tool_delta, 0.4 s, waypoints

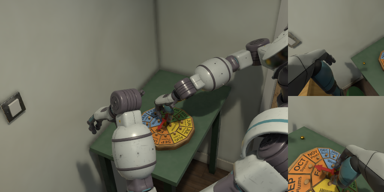R 21 1125 1242, 0 100 0, -75 0 66, 18, tips 21 31 153, 23 84 155, 9 54 88. L -202 890 905, 0 100 0, 87 0 -50, 119, tips 21 14 152, 30 -130 154, 6 -130 154. Base. Camera 1205, -5 62 79, 100 8 0

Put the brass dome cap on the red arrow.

R510505488500500499497t500501500i500498500m499500504 L501500501 B500500500
